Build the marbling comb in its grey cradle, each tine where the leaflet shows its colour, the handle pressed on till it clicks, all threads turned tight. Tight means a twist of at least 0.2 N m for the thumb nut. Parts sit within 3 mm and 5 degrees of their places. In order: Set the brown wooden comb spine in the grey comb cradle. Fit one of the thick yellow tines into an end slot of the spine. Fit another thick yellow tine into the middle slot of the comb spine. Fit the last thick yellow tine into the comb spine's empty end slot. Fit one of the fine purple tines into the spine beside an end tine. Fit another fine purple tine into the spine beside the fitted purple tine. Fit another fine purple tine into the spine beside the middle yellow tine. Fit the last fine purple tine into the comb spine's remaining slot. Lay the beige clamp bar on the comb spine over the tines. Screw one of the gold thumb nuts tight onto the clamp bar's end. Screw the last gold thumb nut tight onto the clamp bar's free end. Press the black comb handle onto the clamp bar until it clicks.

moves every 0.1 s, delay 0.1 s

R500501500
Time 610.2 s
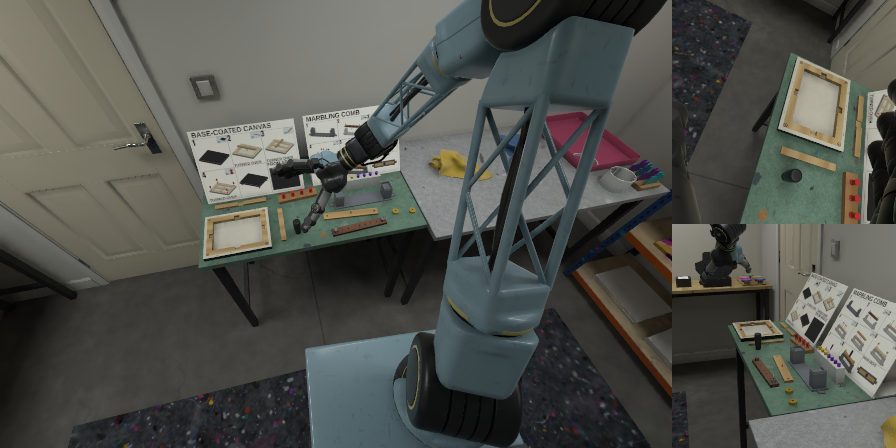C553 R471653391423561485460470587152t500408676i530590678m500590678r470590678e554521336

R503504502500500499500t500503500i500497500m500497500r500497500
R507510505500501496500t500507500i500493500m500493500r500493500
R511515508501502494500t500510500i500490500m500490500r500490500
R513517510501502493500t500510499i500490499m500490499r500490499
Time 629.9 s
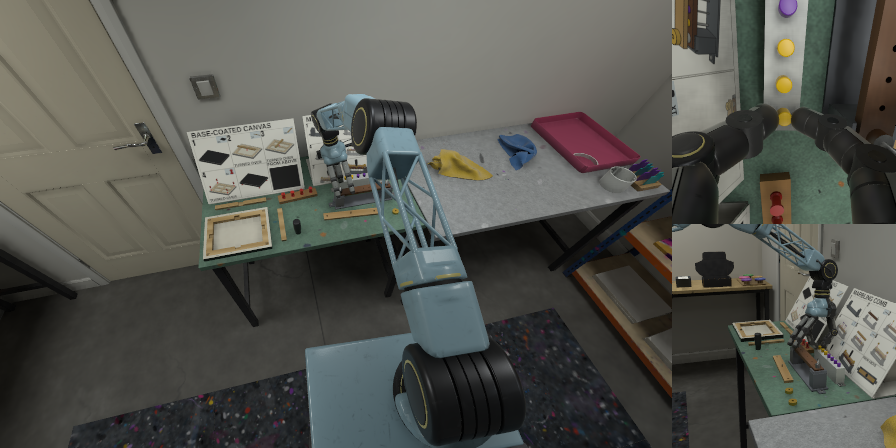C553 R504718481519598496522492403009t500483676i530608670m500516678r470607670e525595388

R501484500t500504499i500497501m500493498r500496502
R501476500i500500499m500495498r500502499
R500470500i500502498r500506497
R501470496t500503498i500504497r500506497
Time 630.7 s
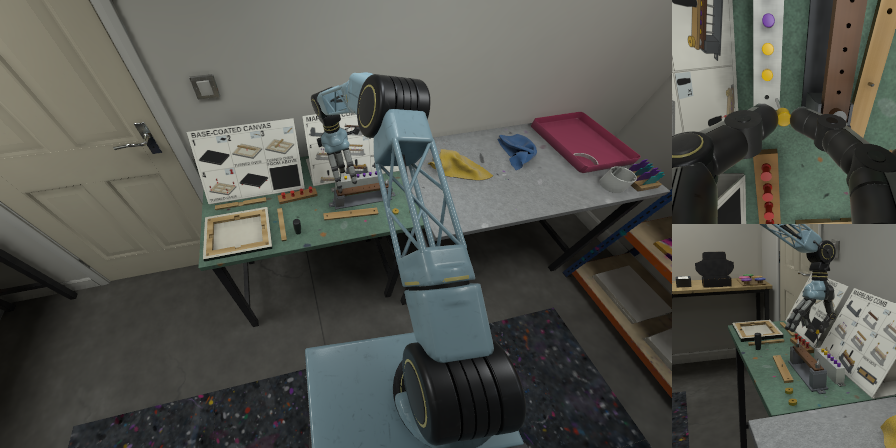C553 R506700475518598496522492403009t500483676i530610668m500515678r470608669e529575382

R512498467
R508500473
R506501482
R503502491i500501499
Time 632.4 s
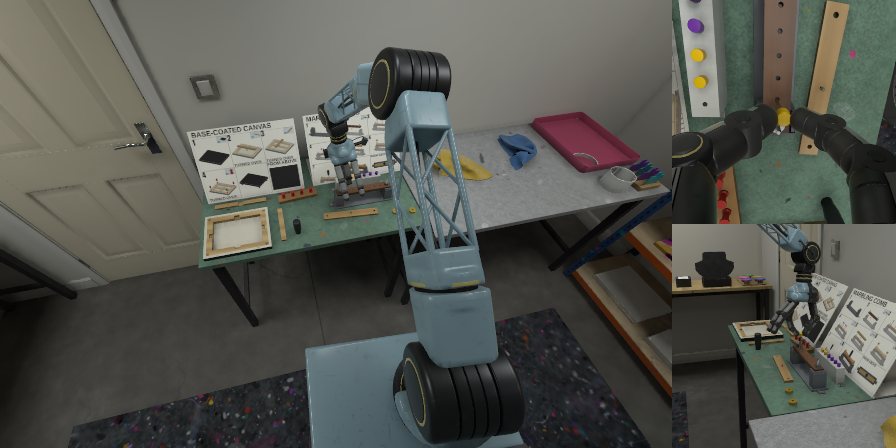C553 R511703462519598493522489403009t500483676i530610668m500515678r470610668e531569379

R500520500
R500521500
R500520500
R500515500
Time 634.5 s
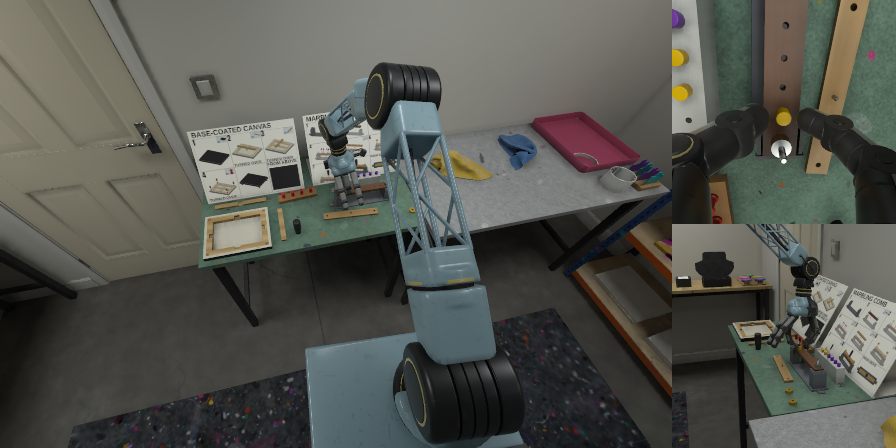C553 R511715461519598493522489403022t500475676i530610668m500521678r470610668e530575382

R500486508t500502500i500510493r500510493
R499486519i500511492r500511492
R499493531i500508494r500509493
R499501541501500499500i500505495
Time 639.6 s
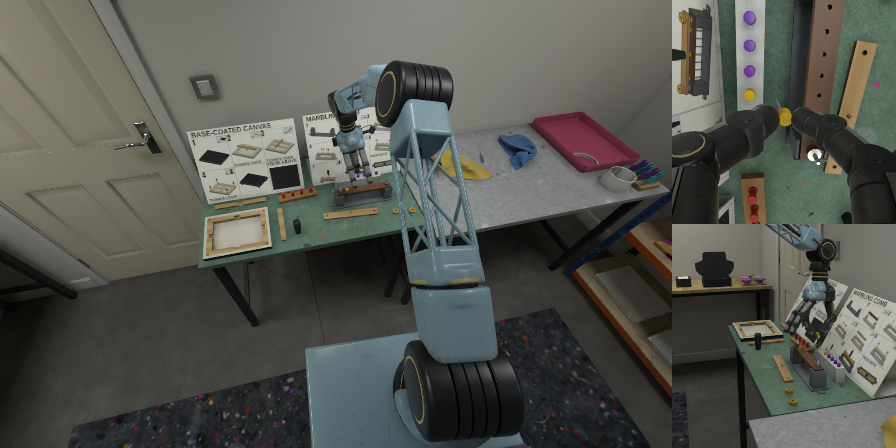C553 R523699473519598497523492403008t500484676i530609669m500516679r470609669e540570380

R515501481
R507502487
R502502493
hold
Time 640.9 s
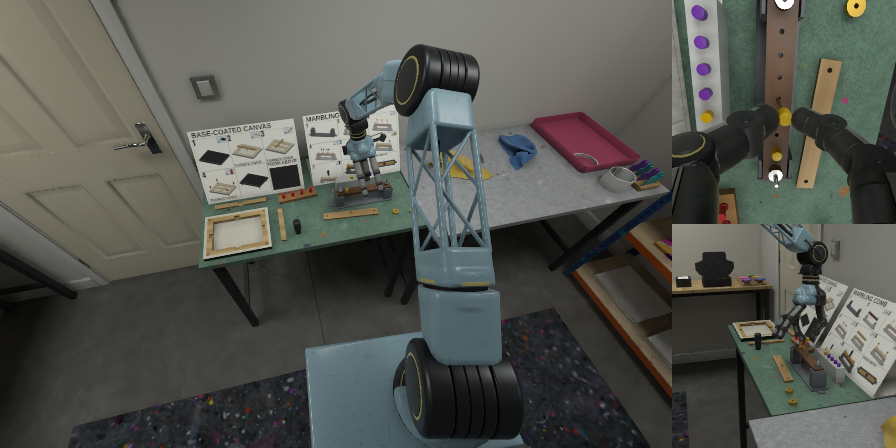C553 R529701466519598494522490403008t500484676i530610668m500516679r470610668e543568380

R500512500
R500515500
R500519500
R500522500
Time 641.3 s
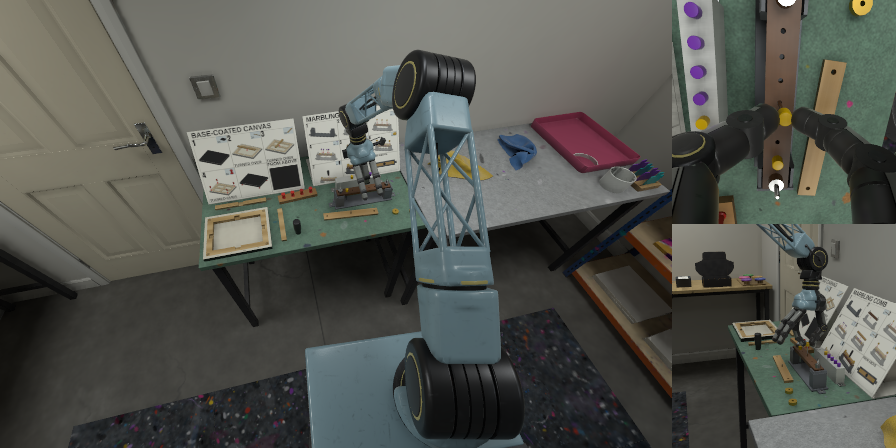C553 R529709466519598494522490403008t500484676i530610668m500516678r470610668e543571381

R500521500
R500517500
R500512500
R500507500
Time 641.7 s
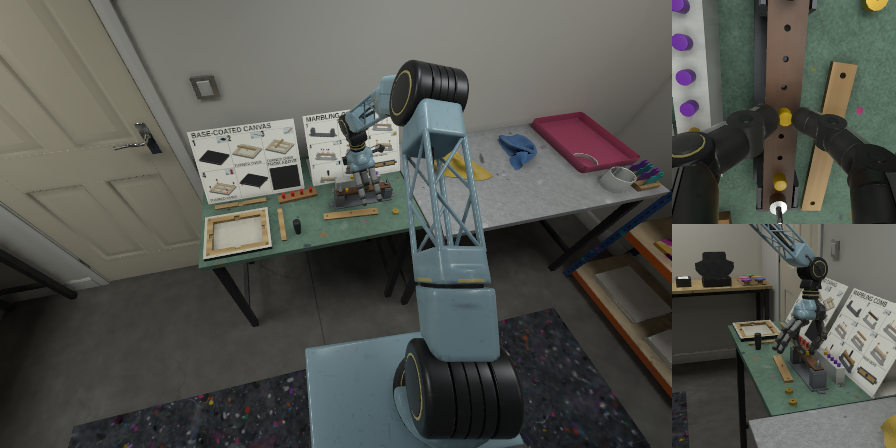C553 R529714466519598494522490403008t500484676i530610668m500516678r470610668e543576383

R500503500
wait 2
Rt500502500m500497499
Rt500499500m500499500
Rm500501500
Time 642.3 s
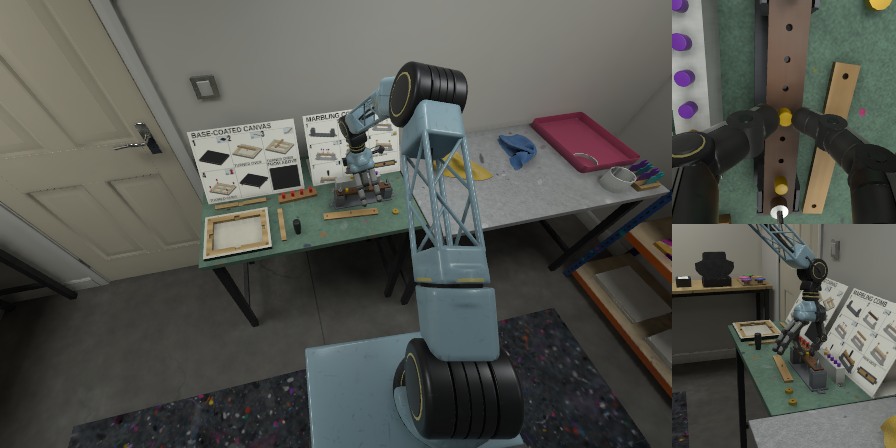C553 R529715466519598495522490403009t500484676i530610668m500516678r470610668e543576383

Rt500499500
Rt500499500m500502500
Rt500498500m500502500
Rt500494499i500501499m500506500r500501499
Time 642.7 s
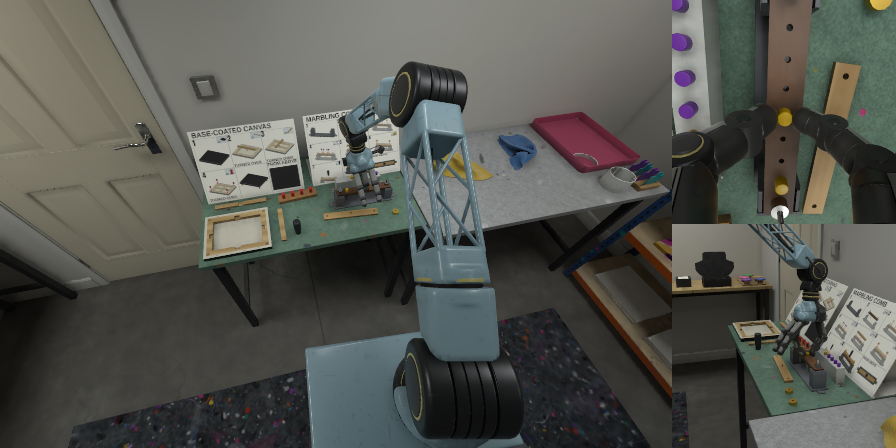C553 R529715466519598495522490403011t500482676i530610668m500517678r470610668e543576383

Rt500493499i500507495m500507500r500508495
Rt500493500i500511492r500510493
Rt500497500i500510493m500501500r500510493
R499498500i500508494m500498500r500507494
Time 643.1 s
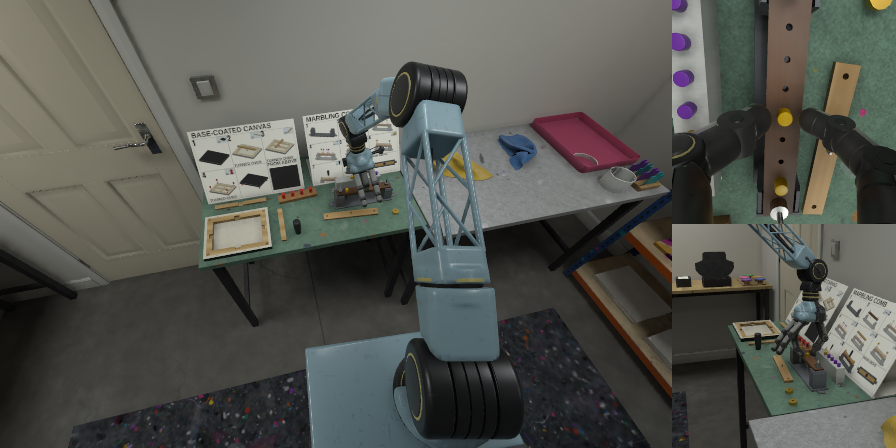C553 R529715466519598494522490403024t500476675i530618662m500523678r470618663e543576383

R499492501t500501500r500505496
R496488507i500502498r500503497
R491488516i500501499r500502498
R484495526
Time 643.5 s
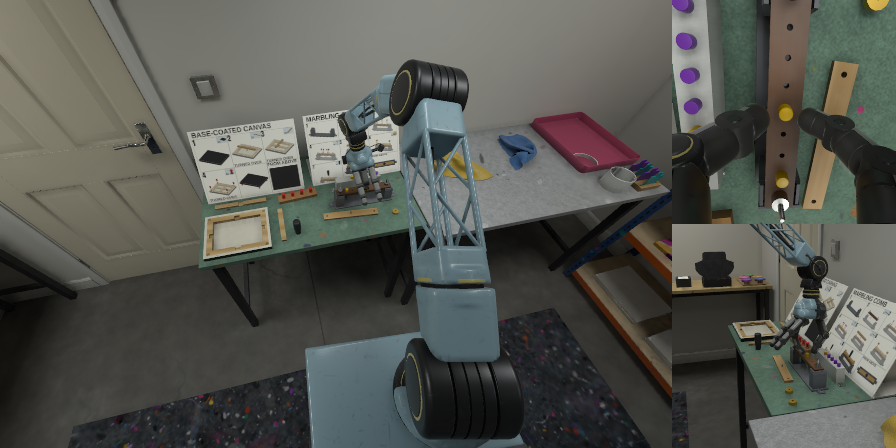C553 R527711468519598495522490403021t500476675i530624658m500521678r470624658e542576384

R478502535501500500500
R478507534
R483507527
R490504517
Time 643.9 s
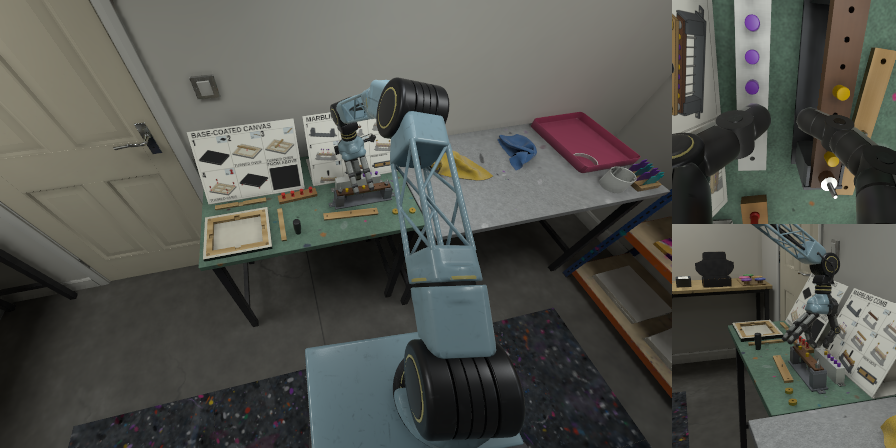C553 R519711481519598495522490403021t500477675i530625657m500521678r470624657e536590388

R496502508
hold
hold
hold
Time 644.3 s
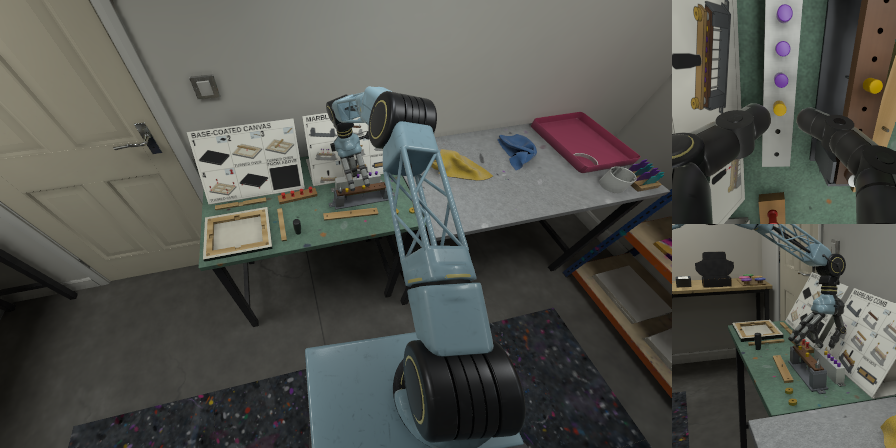C553 R517712484519598495522491403021t500477675i530625657m500521678r470624657e534593389

R500504499500501500500
R500508500
R500512500
R500513500
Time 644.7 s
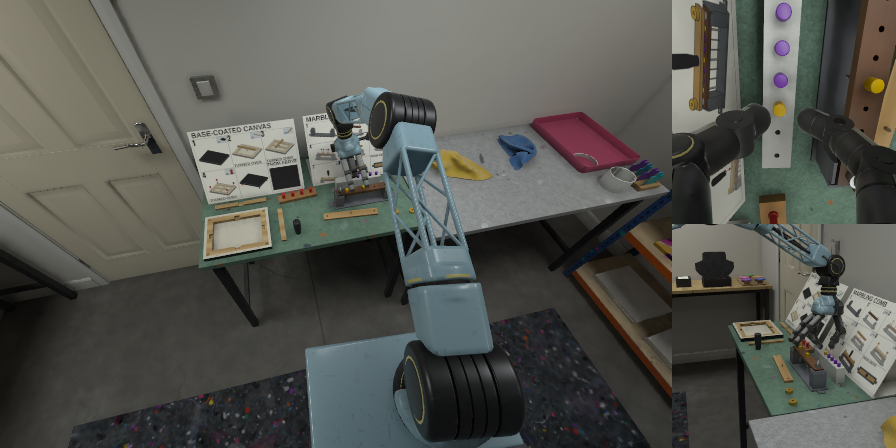C553 R517714484519598495522491403021t500477675i530625657m500521678r470624657e534595389

R500512500
R500510500501500500500
R500508500
R500505500
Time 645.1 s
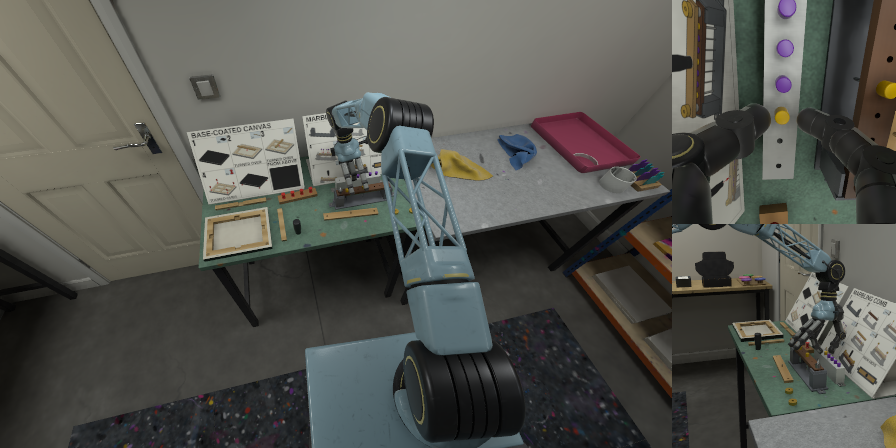C553 R517718484519598496522491403021t500477675i530625657m500521678r470624657e534597390

hold
hold
Rt500502500m500497500
Rt500504500m500495500
hold
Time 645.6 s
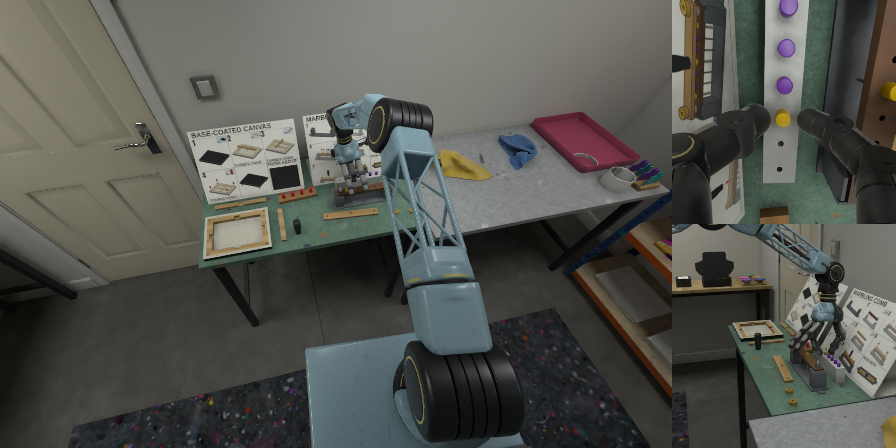C553 R517719484519598496522492403019t500477675i530625657m500520678r470624657e534597390

Rt500504500m500495500
Rt500504500m500495500
Rt500505500m500500499
Rt500505500m500500499
R500502499t500506499
Rt500507499
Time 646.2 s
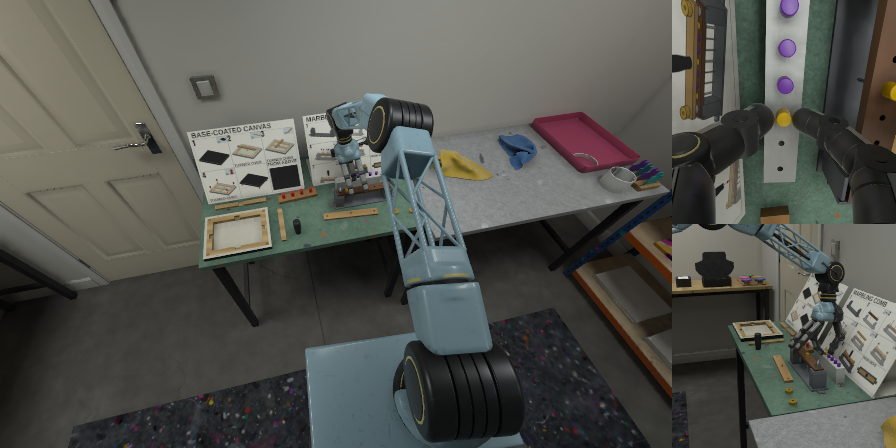C553 R517719485519598496522492403014t500480677i530625657m500518678r470624657e534597390

hold
Rt500506499
Rt500501500m500498500
Rt500503499i500497502m500494498r500497503
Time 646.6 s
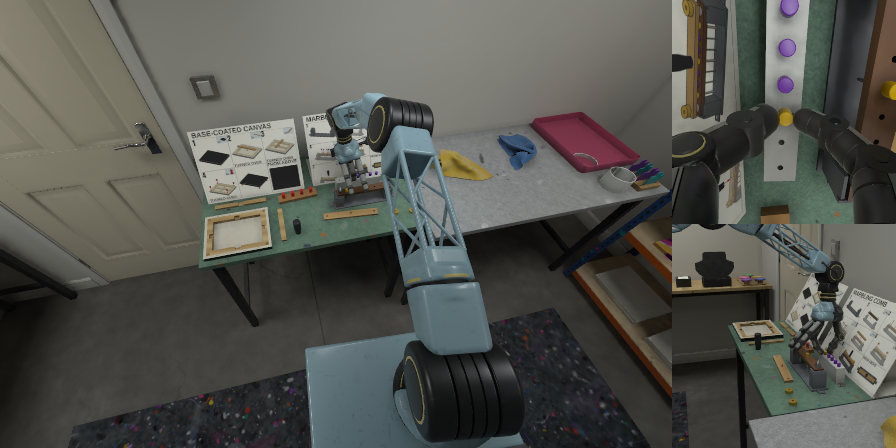C553 R517718485519598496522492403010t500484676i530625657m500518678r470624657e534596390

Rt500504498i500493506m500492497r500494505
Rt500505498i500493506m500491497r500493506
Ri500492506r500492506
Ri500492506m500492497r500492506
Ri500492506r500492506
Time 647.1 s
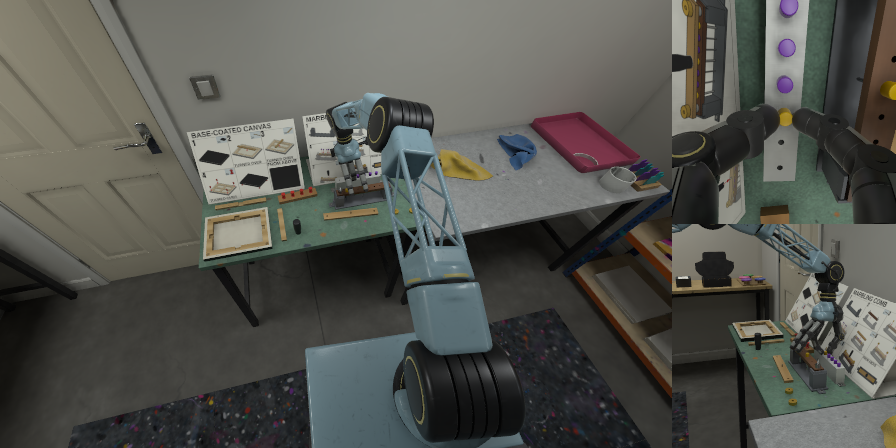C553 R517718485519598496522492403009t500484676i530614665m500517678r470615664e534596390

Ri500492505r500492505
R500502499i500492505r500492505
R500499499r500492505
R500492499i500494503r500493504
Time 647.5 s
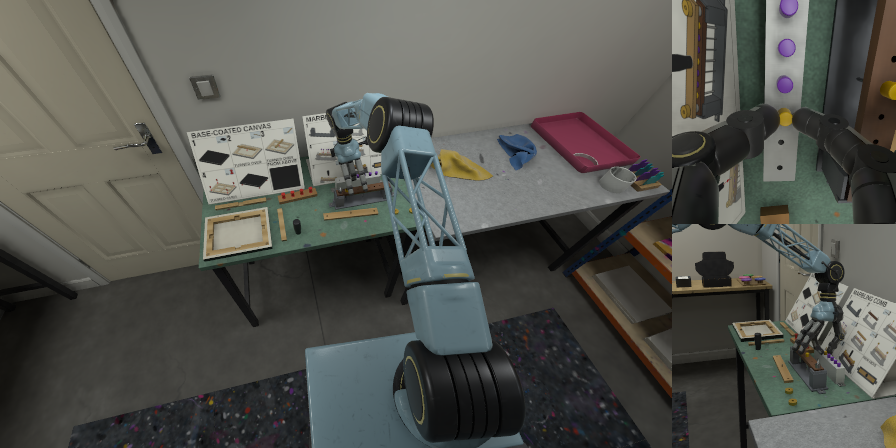C553 R517718484519598496522492403009t500484676i530606671m500517678r470607670e534596390

R500483499
R501475499m500494498
R501470500t500503499i500502499m500496499r500502499
R505470499i500505497r500505497
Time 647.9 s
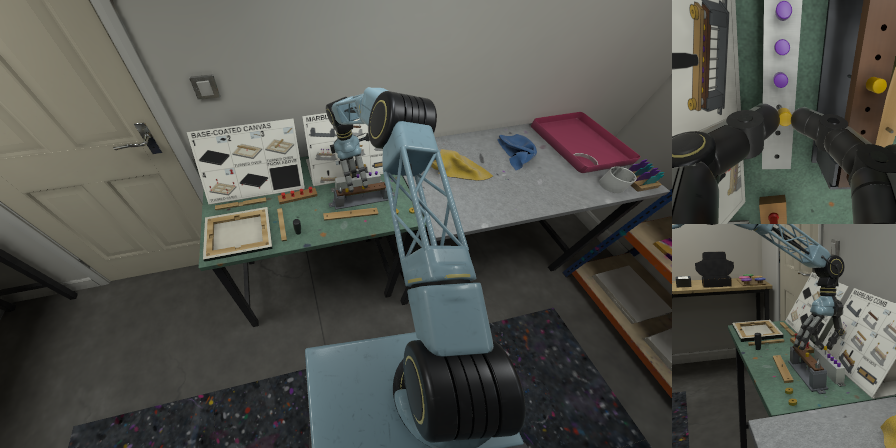C553 R517710484519598496522492403008t500484676i530601673m500516678r470601673e535590388

R512474495i500507496r500507496
R524482491
R534489488
R541495485i500503499r500503498
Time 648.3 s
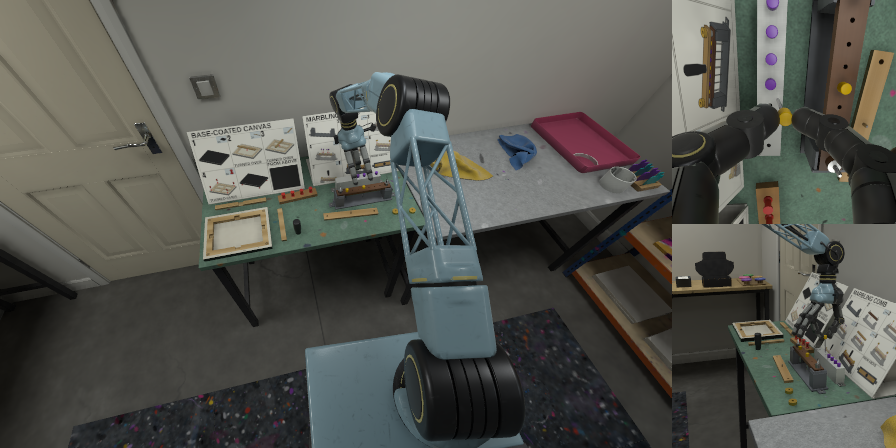C553 R525700482519598496522492403009t500484676i530608669m500516678r470608669e541579385

R543498483e531478490
R539499482e533481490
R531500481i500501499e527482490
R520501483i500503498
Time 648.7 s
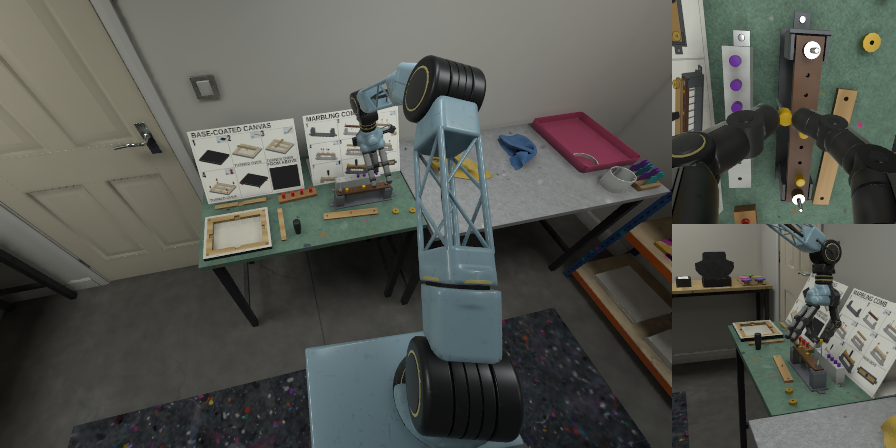C553 R542699473519598496522492403009t500484676i530610668m500516678r470610668e553571381

R510502486
R504503491i500501499
R502502496i500502498
R501500499499500500500
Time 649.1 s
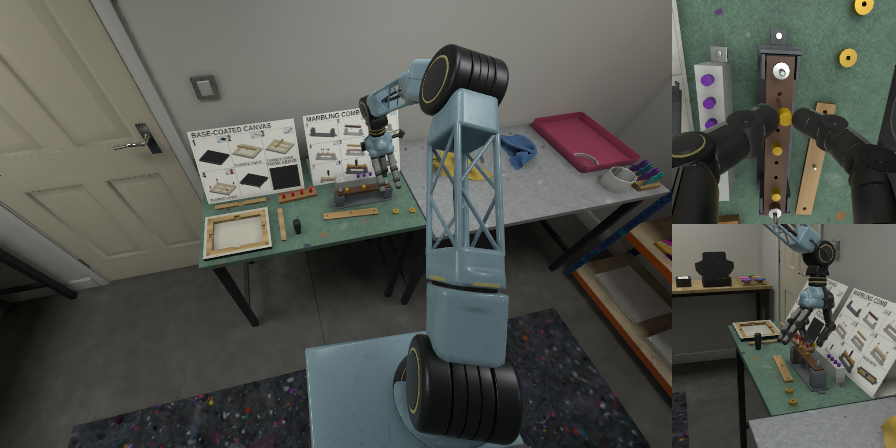C553 R545699469519598496522492403009t500484676i530613667m500516678r470610668e556567379

Ri500499500
R500501500i500496502
R500502501
R501503502499500500500
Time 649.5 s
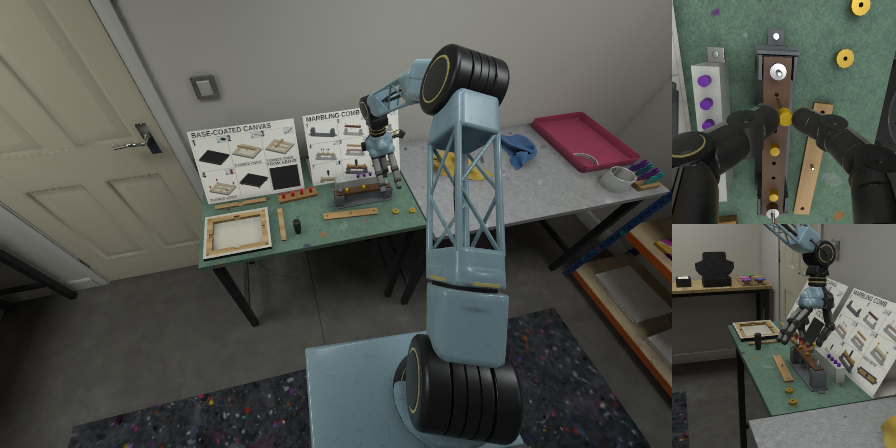C553 R546699469519598495522491403009t500484676i530611667m500516678r470610668e556568379

R501504502
R501505502499500500500
R501506501499500500500
R501507500
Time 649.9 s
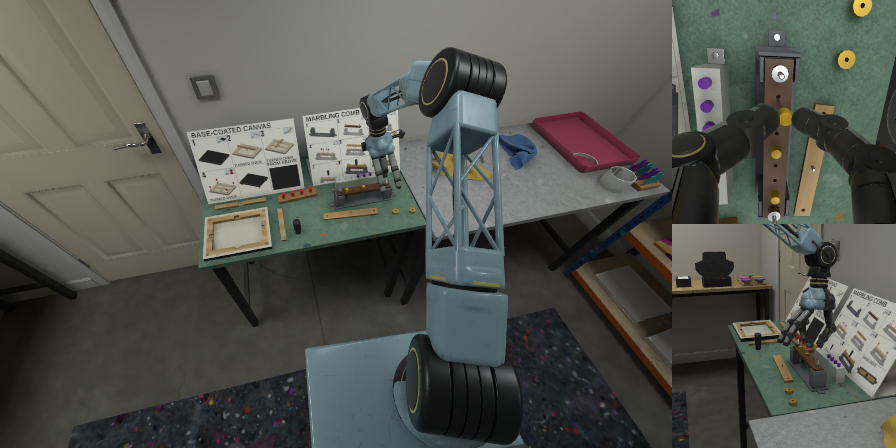C553 R546700470519598494522490403009t500484676i530610668m500516678r470610668e556570380

R501510500
R500513500
R500517500
R500521500
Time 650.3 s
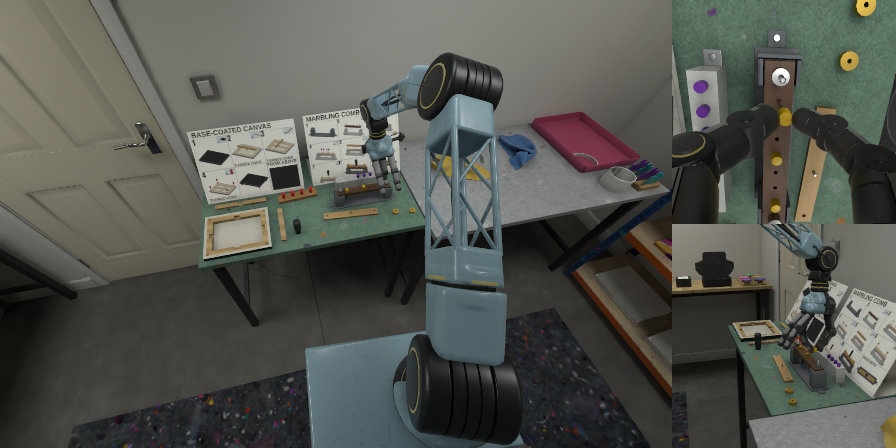C553 R546705470519598493522489403009t500484676i530610668m500516678r470610668e556573382

R500522500
R499520500
R499515499
R500510499
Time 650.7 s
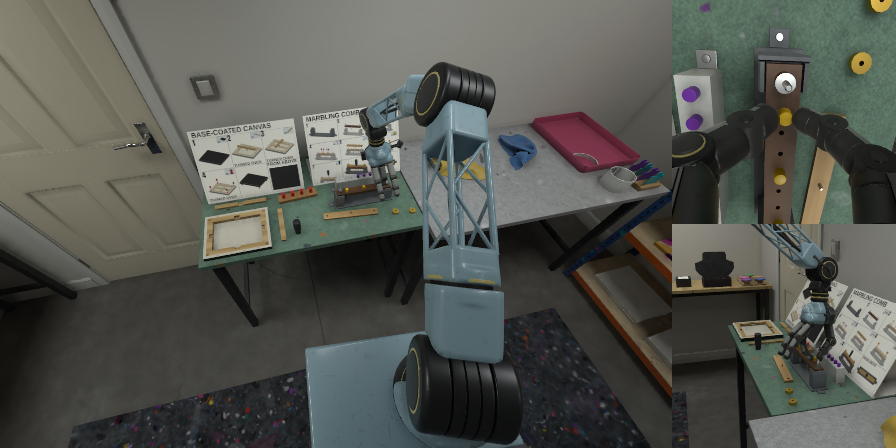C553 R546713470519598493522489403009t500484676i530610668m500516678r470610668e555578384

R500505500
hold
hold
Rt500501500m500497499
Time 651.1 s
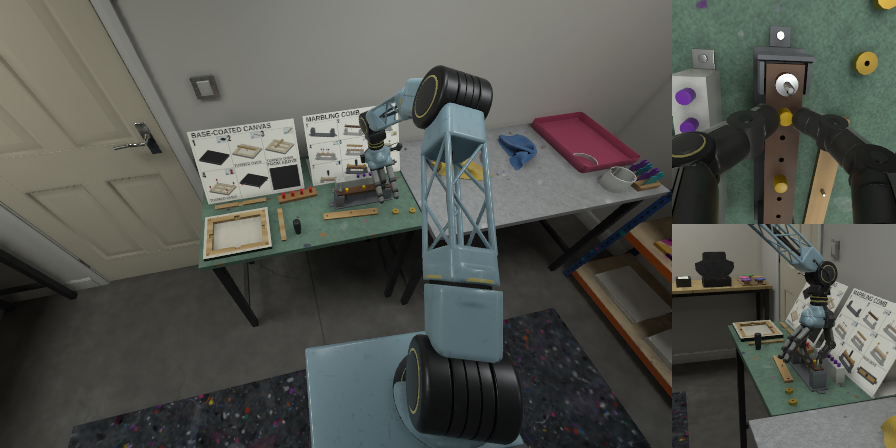C553 R546715470519598494522490403008t500485676i530610668m500517678r470610668e555579384

Rt500499500m500499500
Rm500501500
hold
Rt500498500m500501500
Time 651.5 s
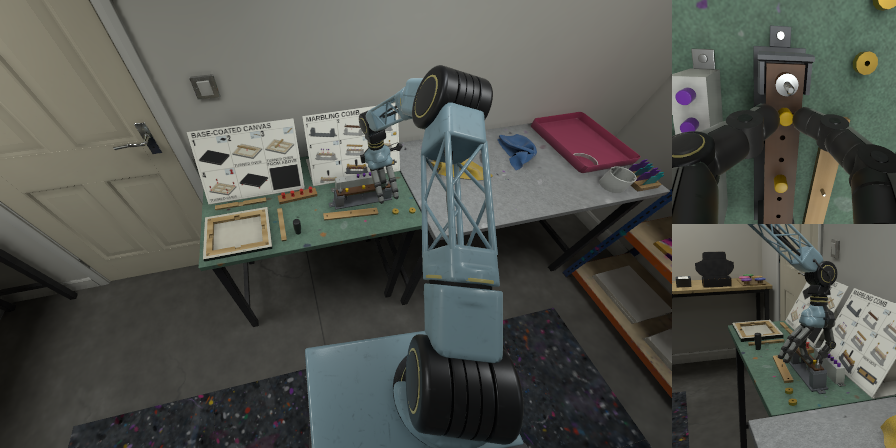C553 R546715470519598494522490403011t500484675i530610668m500518678r470610668e555579384

Rm500501500
Rt500494500m500505499
Rt500493501
Rt500492501m500503500
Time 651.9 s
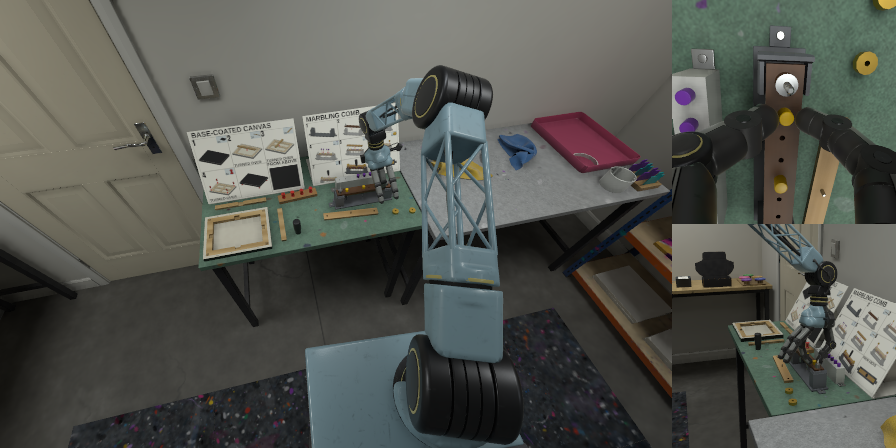C553 R546715470519598494522489403017t500481675i530610668m500522678r470610668e555579384

Rm500500501
R500498500
R500493501t500499500i500503498r500503498
R496489503t500501500i500509494r500509494
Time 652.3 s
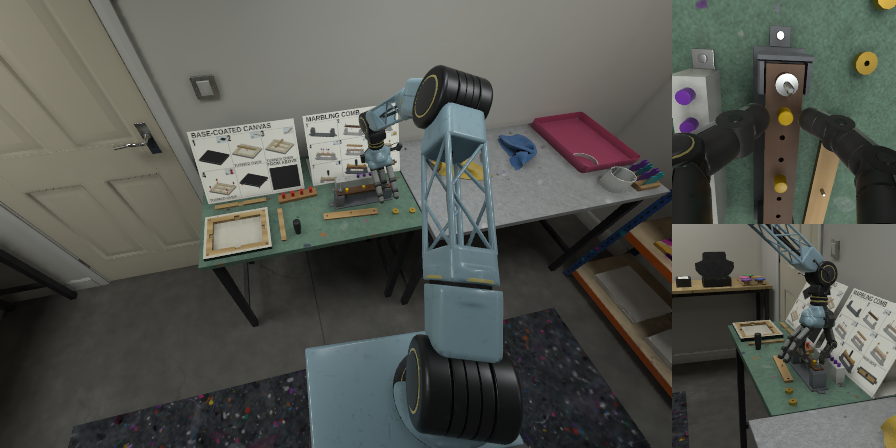C553 R546713470519598493522489403023t500476676i530610667m500522679r470610668e555578384

R489488508i500510493r500511492
R479492514i500509493r500510492
R471499520501500500500i500507495r500506495
R467504524i500505496r500504497
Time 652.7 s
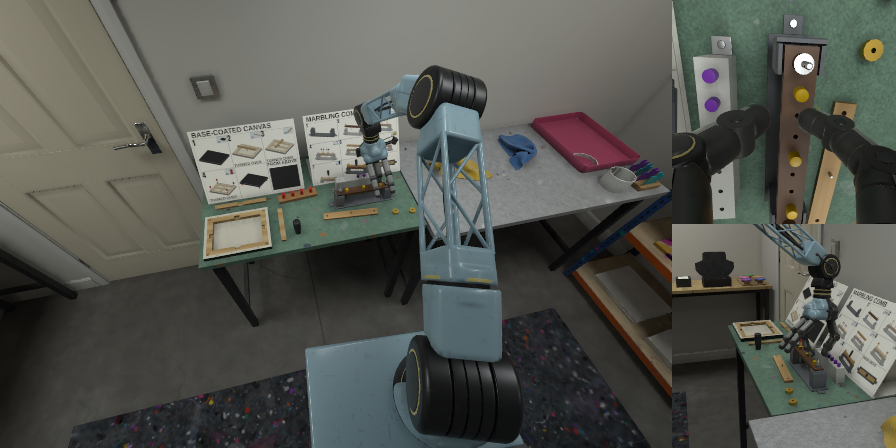C553 R538710475519598494522490403021t500477676i530622659m500522679r470622659e551581385

R465506525
R470505522r500501499
R478505516
R487503510
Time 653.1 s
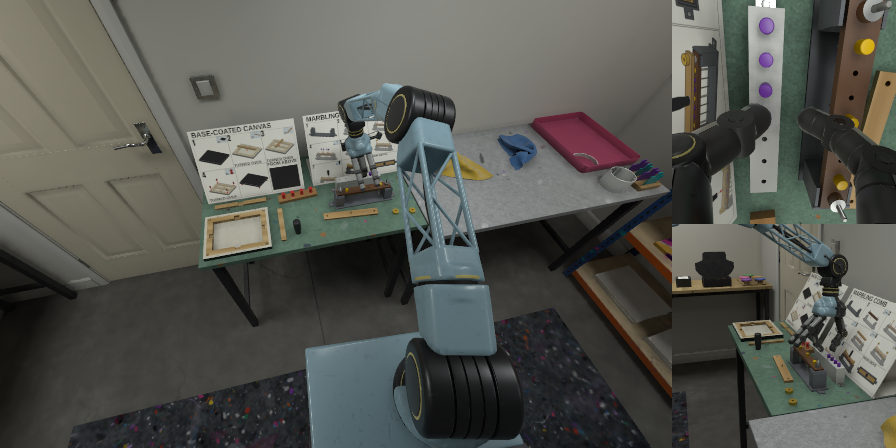C553 R525712485519598494522490403021t500477676i530624657m500522679r470622660e542593389

Rr500503497
hold
R500501499501500500500
R500501500
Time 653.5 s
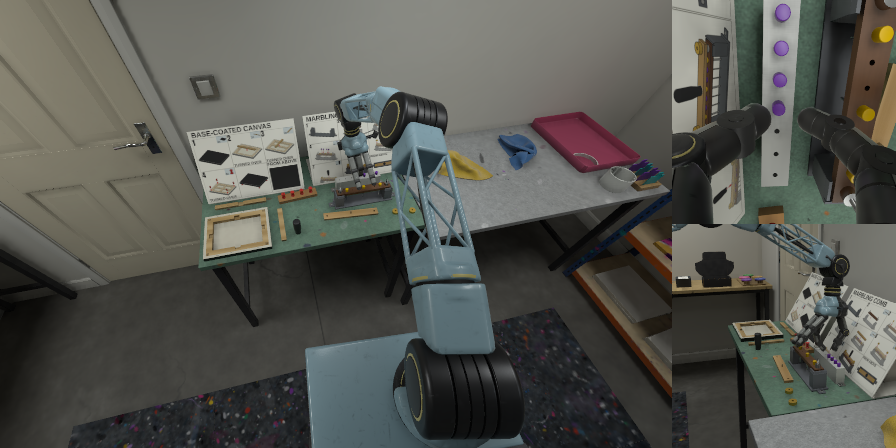C553 R524712486519598495522491403021t500477676i530624657m500522679r470622660e540594390

hold
Rr500504496
hold
R500504500
R500508500501499500500r500503497
R500511500
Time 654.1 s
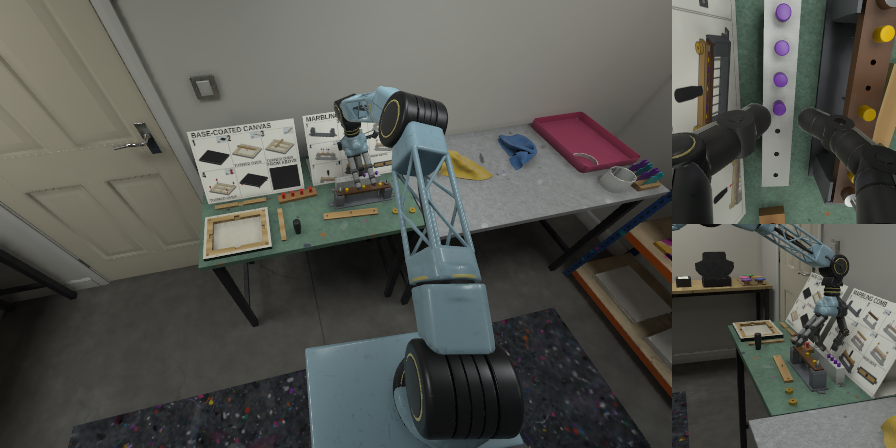C553 R524713486519598495522491403021t500477676i530624657m500522679r470622660e540594390

R500512500r500503497
R500512500
R500511500
R500508500r500503497
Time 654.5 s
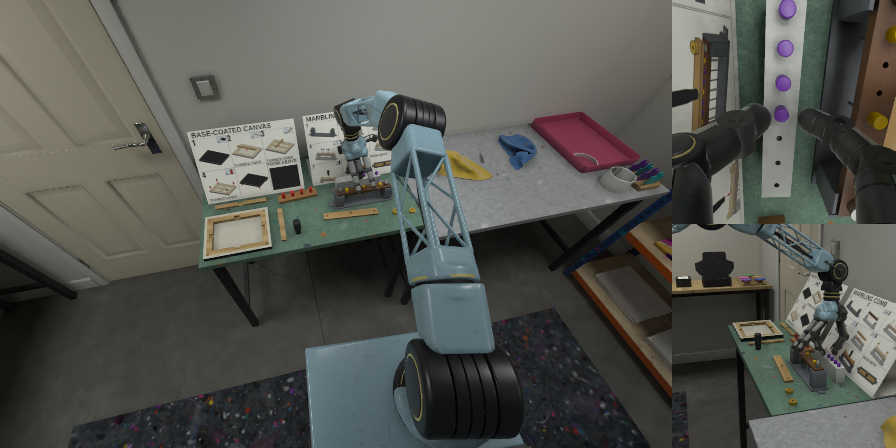C553 R524717486519598496522491403021t500477676i530624657m500522679r470621660e540597390

R500505500
hold
Rr500503497
Rt500504500m500495500r500505496
Rt500505500m500494500
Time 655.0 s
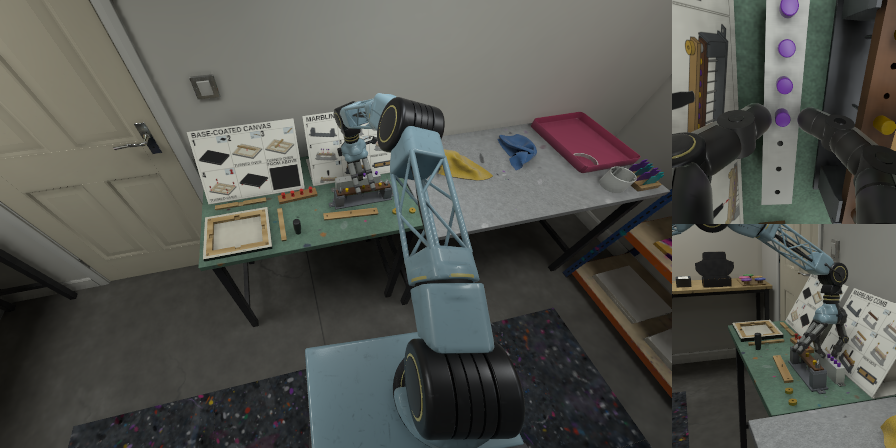C553 R524719486519598496522492403020t500478676i530624657m500521679r470620661e540598391

R500501500t500505500m500494499
Rt500506500m500494500
Rt500506500m500499500
Rt500507499
